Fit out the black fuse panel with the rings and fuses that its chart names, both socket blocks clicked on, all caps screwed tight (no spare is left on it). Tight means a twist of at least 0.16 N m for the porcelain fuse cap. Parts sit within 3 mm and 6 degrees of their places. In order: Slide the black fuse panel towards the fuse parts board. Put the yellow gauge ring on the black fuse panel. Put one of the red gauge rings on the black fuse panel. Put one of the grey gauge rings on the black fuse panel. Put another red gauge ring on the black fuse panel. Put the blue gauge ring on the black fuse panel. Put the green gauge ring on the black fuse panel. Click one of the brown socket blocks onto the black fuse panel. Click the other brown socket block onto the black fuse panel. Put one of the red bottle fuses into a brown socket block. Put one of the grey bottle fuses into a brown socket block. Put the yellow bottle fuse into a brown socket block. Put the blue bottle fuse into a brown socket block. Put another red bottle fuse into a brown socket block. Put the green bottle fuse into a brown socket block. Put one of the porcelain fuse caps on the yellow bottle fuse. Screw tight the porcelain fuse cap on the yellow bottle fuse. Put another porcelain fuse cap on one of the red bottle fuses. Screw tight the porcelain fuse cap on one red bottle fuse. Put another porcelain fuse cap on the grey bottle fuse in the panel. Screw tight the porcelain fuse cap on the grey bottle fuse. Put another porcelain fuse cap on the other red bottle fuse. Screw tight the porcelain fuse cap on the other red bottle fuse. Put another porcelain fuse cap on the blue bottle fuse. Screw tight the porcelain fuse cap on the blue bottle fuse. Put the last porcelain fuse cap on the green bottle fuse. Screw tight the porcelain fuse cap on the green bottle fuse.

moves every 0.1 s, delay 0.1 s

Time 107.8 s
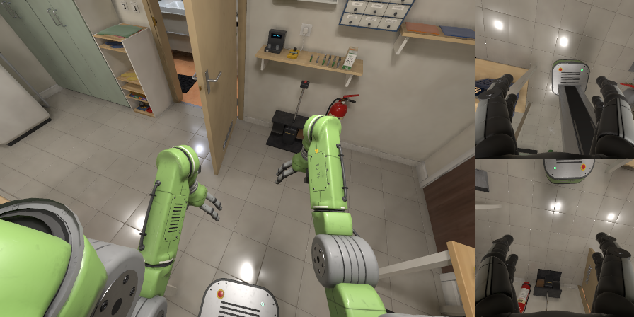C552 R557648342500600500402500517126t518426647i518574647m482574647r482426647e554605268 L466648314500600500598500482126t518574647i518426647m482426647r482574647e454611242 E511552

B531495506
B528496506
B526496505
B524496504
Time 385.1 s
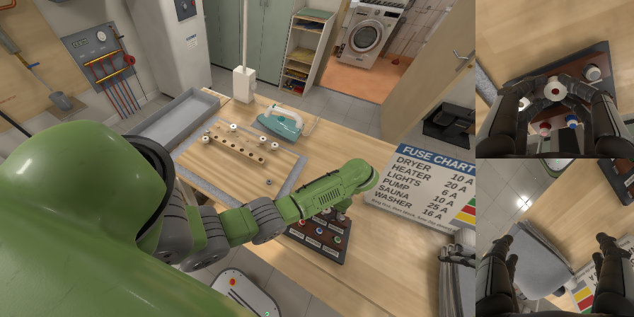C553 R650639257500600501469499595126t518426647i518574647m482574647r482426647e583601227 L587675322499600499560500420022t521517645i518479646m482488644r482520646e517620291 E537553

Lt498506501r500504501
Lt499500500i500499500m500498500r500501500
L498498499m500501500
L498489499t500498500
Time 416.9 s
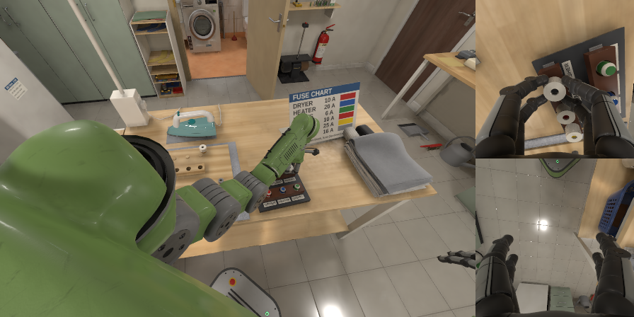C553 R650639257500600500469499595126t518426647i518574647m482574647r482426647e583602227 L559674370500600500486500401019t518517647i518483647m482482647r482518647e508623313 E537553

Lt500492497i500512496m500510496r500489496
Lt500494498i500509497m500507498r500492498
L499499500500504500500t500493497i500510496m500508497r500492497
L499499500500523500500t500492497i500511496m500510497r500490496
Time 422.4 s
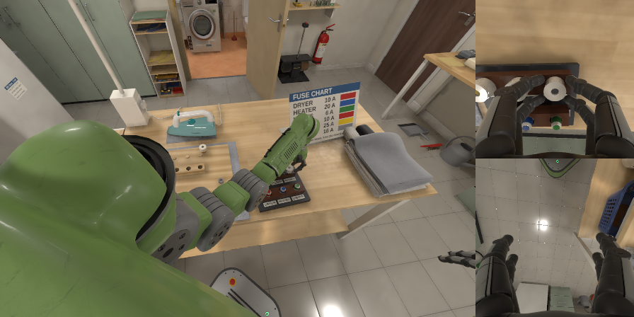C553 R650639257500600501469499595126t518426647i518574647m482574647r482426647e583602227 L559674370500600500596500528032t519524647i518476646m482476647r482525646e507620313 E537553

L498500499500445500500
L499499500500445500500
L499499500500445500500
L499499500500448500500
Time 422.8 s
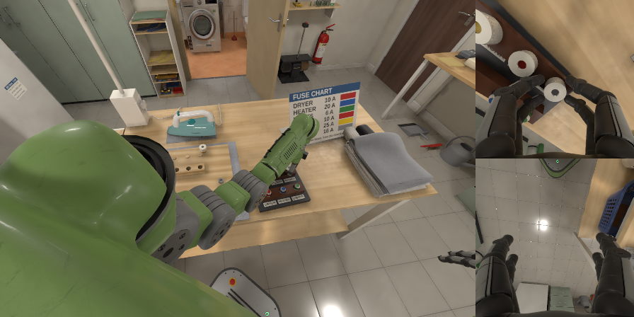C553 R650639257500600500469499595126t518426647i518574647m482574647r482426647e583602227 L559674370500600500548500588032t519524647i518476646m482476647r482525646e507621313 E537553

L499500499500466500500
hold
L499499499500498500500
hold
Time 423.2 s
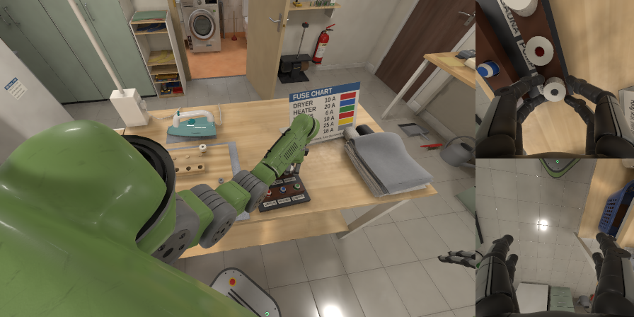C553 R650639257500600500469499595126t518426647i518574647m482574647r482426647e583602227 L559674370500600500510500599032t519524647i518476646m482476647r482525646e507621313 E537553

Lt500497500i500502500m500503500r500498500
Lt500495500i500505500m500508500r500492500
Lt500495500m500505500r500490500
Lt500495500i500505500m500505500r500496500
Lt500495500i500505500m500505500r500496500
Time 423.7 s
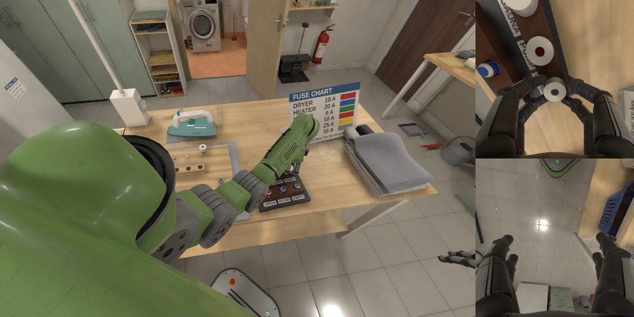C553 R650639257500600500469499595126t518426647i518574647m482574647r482426647e583602227 L559674370500600500511500599023t519519647i518480646m482481647r482518647e507621313 E537553

Li500505500m500504500r500501500
Lt500497499i500505498m500506498r500493498
Lt500493497i500510496m500512495r500487495
L499500500500503500500t500491496i500512495m500514494r500484494
L499499500500520500500i500512495m500514494
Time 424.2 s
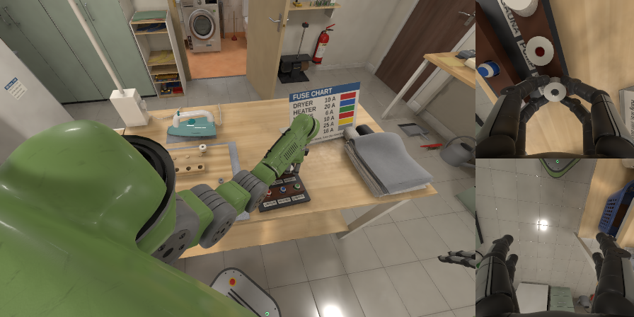C553 R650639257500600501469499595126t518426647i518574647m482574647r482426647e583602227 L559674370500600500511500599014t519515646i518485646m482484646r482516646e507621313 E537553

L498499500500539500500
L498499500500549500500
L498499500500550500500t499491496i500513494m500515493r500485493
L498499500500551500500t499490495i500516493m500517492r500483492
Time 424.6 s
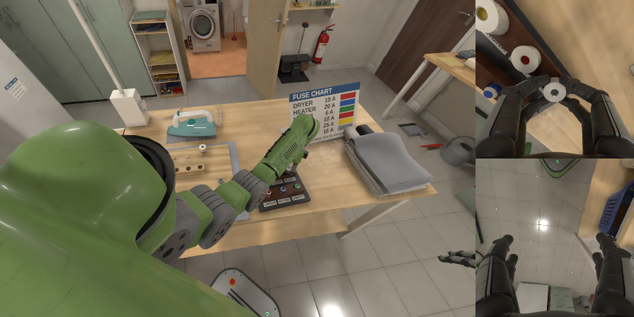C553 R649639257500600500469499595126t518426647i518574647m482574647r482426647e583602227 L559675370500600500553500585012t519514645i518486645m482485646r482514646e507621313 E537553

L498498500500551499500t499488495i500518492m500519491r500480491
L498498500500551499500t500487494i500519491m500521490r500479490
L499498500500551499500i500520491m500522490r500478490
L499498500500551500500m500521490
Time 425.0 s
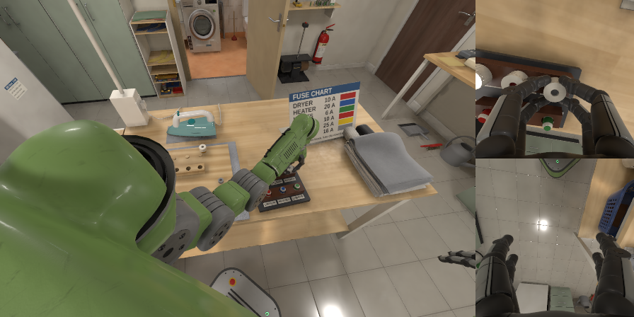C553 R649639257500600500469499595126t518426647i518574647m482574647r482426647e583602227 L558675370500600500596500529010t519513645i518487645m482486645r482513645e507620313 E537553

L499498500501550500500i500519491r500479490
L499498500501542500500t498489495m500518491r500480490
L499498500500532499500i500518492m500517492r500481491
L500497501500519499500t497491496i500518492m500513493r500483492
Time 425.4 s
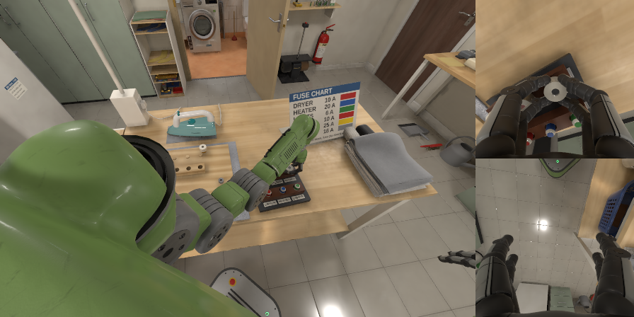C553 R650639257500600501469499595126t518426647i518574647m482574647r482426647e583602227 L559675370499600500593501464010t522511644i518486645m482491644r482512645e507619313 E537553

Lt496492497i500517493m500510495r500487495
Lt496494497i500516494m500507496r500489495
L501497502500502500500i500515494m500505496r500490496
Lt496496498i500513495m500505497r500491496e502501502
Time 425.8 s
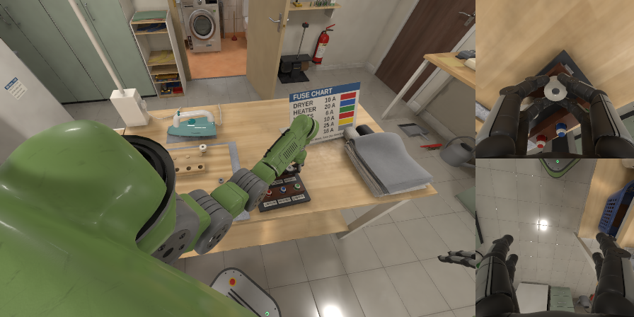C553 R650639257500600500469499595126t518426647i518574647m482574647r482426647e583602227 L558675370500600500587500450010t523511644i518485645m482492644r482510644e507618313 E537553

Lt496498499i500511496m500504498r500492497
Li500512496
Lt499498499i500509497m500503498r500494498
L500497501t499499500i500503499m500501499r500498499
Lt500501500i500499500m500499500r500500499
L501497501i500499500r500501500
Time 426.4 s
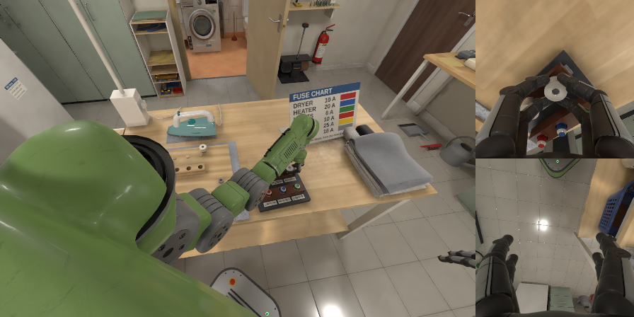C553 R650639257500600501469499595126t518426647i518574647m482574647r482426647e583602227 L558675370500600499586500449011t523511644i518484645m482492644r482512645e507619313 E537553

Lt499503500i500499500m500498500r500502500
Lt499504500i500498500m500497500r500502500
Lt498509501i500494500m500490501r500507501
L500497501t497516502i500487501m500481502r500517502
L500495501t496519502i500486501m500474501r500523502
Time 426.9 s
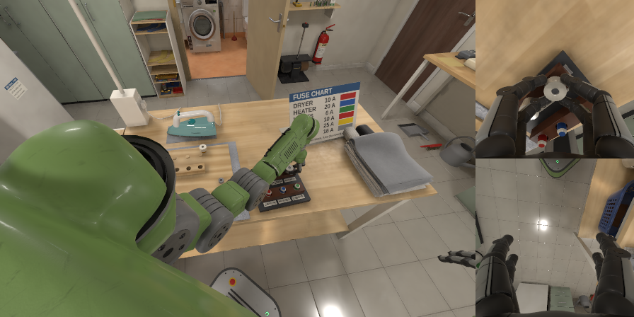C553 R650639257500600501469499595126t518426647i518574647m482574647r482426647e583602227 L559675370500600500586500449023t522517645i518479646m482485645r482516645e508618313 E537553

L498486500500499500500t497512501i500491501m500481501
L493476500500497500500m500493500r500507500
L477475505500487500500i500499500m500501500r500499500
L459480512500476500500
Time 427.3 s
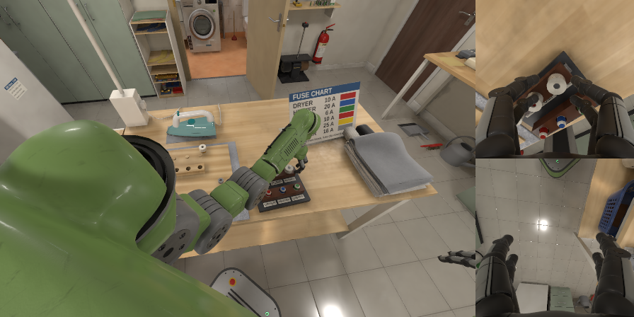C553 R649639257500600500469499595126t518426647i518574647m482574647r482426647e583602226 L557668371500600500587500451049t518532646i518468647m482465646r482535647e507617313 E537553

L447489517500468500500
L443496519499465500500
L442500519499463501500
L443500519499463501500
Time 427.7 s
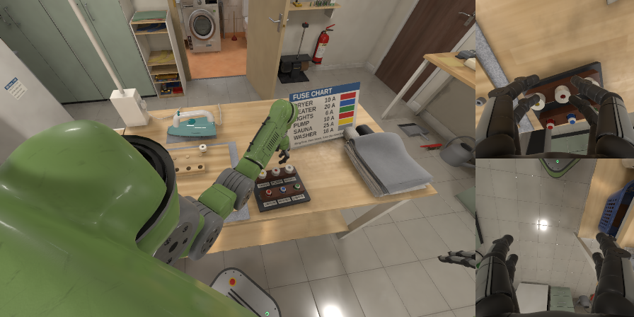C553 R650639257500600501469499595126t518426647i518574647m482574647r482426647e583602227 L537664378501600500600499494049t518532646i518468647m482467646r482532647e498620314 E537553

L444500519500462501500
L444500518500462501500
L444500518500461501500
L444500517500461500500
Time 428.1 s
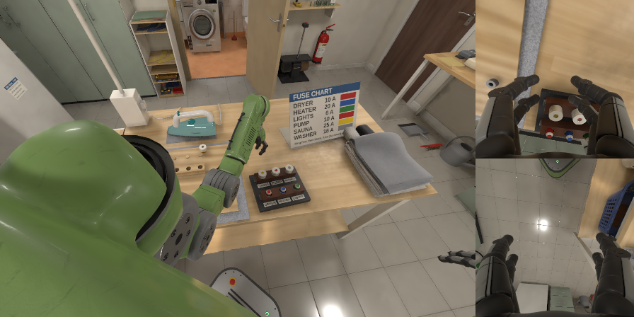C553 R650639257500600501469499595126t518426647i518574647m482574647r482426647e583602227 L514664385500600500589500546049t518532646i518468647m482467646r482532647e488622315 E537553

L444499518500460500500
L444499517500461501500
L444499517500461501500
L444500516500462501500
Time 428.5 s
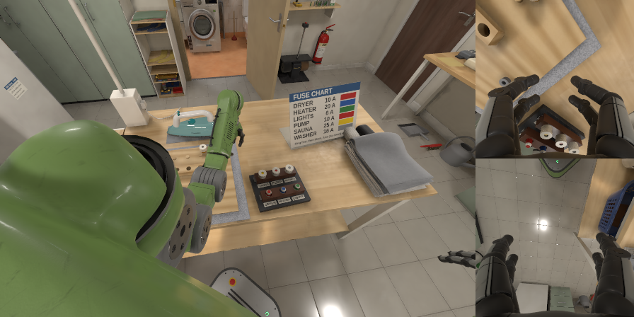C553 R650639257500600501469499595126t518426647i518574647m482574647r482426647e583602227 L491664392500600500550500586049t518532646i518468647m482467646r482532647e479623319 E537553

L444499516500463501500
L444500515500464501500
L444502516500465500500
L448507516501468500500
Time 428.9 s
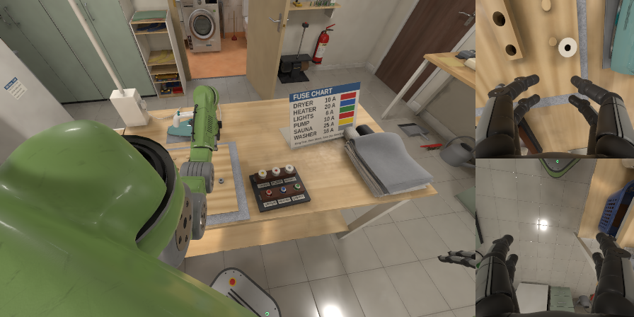C553 R650639257500600501469499595126t518426647i518574647m482574647r482426647e583602227 L468665399500600499500501600049t518532646i518468647m482467646r482532647e470622324 E537553

L463515514501474501500
L480520511500481501500
L493514506501489500500
L499505501
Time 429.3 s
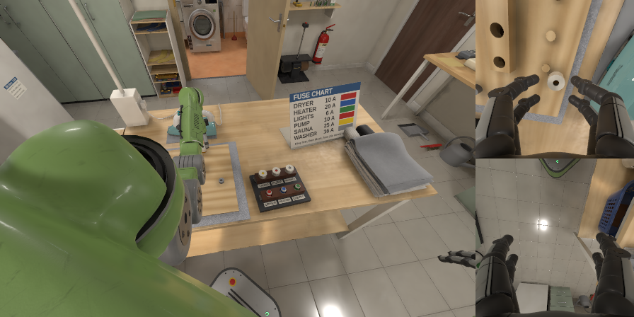C553 R650639257500600500469500595126t518426647i518574647m482574647r482426647e584602226 L455671405500600499466501594049t518532646i518468647m482467646r482532647e463620329 E537553

L501500498501500501500
hold
hold
hold
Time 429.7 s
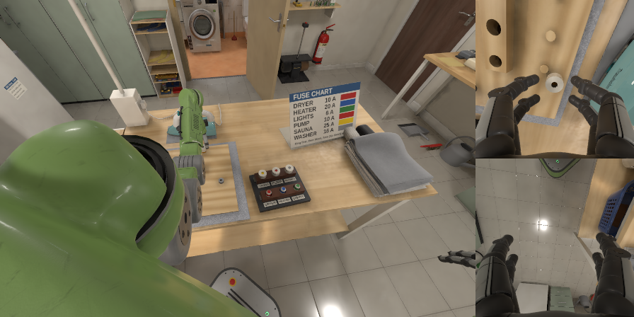C553 R650639257500600500469500595126t518426647i518574647m482574647r482426647e583602227 L455672405500600500465500593049t518532646i518468647m482467646r482532647e463620329 E537553

hold
L501499499
L502499499
hold
hold
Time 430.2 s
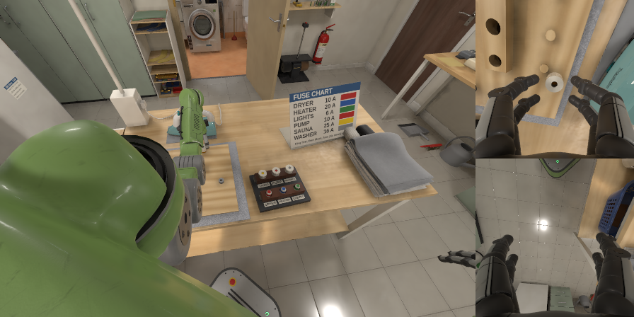C553 R650639257500600500469500595126t518426647i518574647m482574647r482426647e584602226 L455672405500600500465500594049t518532646i518468647m482467646r482532647e463620329 E537553

hold
L500510499t500495500i500506500m500505500r500494500
L501520499t500489500i500511500m500511500r500489500
L501520498t500489500i500512500m500511500r500488500
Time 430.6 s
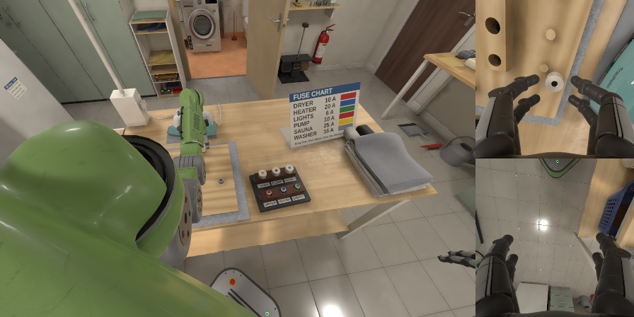C553 R650639257500600500469500595126t518426647i518574647m482574647r482426647e584602227 L455673405500600500465500594047t518531646i518469647m482468646r482531647e463620329 E537553

L500513499t500489500i500512500m500511500r500488500
Lt500496500i500505500m500510500r500495500
L500501498t500496500i500506500m500504500r500495500
Lt500496500m500504500r500497500
